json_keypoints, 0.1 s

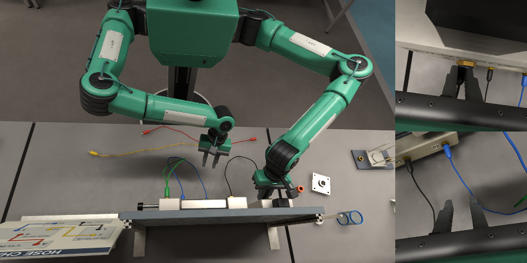R 572 83 134, 45 -8 -89, -16 -99 0, 28. L 702 266 162, 42 0 -91, 0 -100 0, 13. Base. Camera 828 -72 939, -44 13 -89, 3 99 13
{"right": {"points": [518.2, 92.6, 240.4, 576.4, 106.9, 133.8, 568.6, 59.9, 133.9]}, "left": {"points": [651.1, 266.0, 271.1, 701.8, 249.6, 162.3, 701.7, 282.3, 162.3]}, "base": [0.0, 0.0, 0.000]}

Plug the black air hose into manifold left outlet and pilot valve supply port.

{"right": {"points": [522.6, 92.4, 238.1, 580.5, 106.9, 131.2, 572.7, 59.9, 131.3]}, "left": {"points": [655.2, 266.9, 269.6, 707.5, 256.7, 161.7, 707.5, 276.7, 161.6]}, "base": [0.6, 0.0, -0.001]}
